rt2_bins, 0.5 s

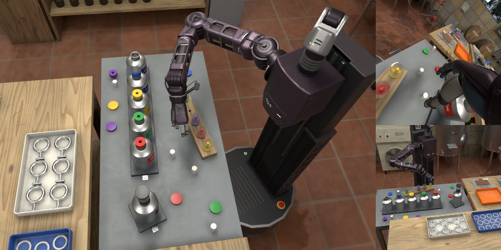R 396 -166 193, 0 0 -100, 32 95 0, 63, tips 13 1 105, 20 77 106, 6 76 105, -8 33 56, -18 33 50. Base. Camera 715 400 1250, -27 -45 -85, -88 47 4

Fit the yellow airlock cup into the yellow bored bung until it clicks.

0 73 166 98 129 127 197 55 128 128 128 128 128 128 128 128 128 128 128 128 128 128 128 128 128 128
